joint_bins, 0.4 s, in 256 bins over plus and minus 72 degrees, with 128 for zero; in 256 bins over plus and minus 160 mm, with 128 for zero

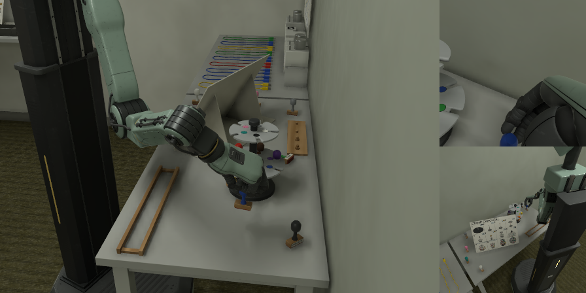R joints 26 18 97 40 -99 -31, 592 -82 127, -14 31 -94, 92 39 -1, 17, tips 20 38 148, 31 74 150, 8 74 150, -13 52 68. Torso joints 688. Base. Camera 1007 -879 728, -46 75 -47, 86 52 0

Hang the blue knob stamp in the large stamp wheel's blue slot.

108 146 100 132 123 106 3 128 129 128 128 126 127 127 127 128 128 128 128 128 128 128 128
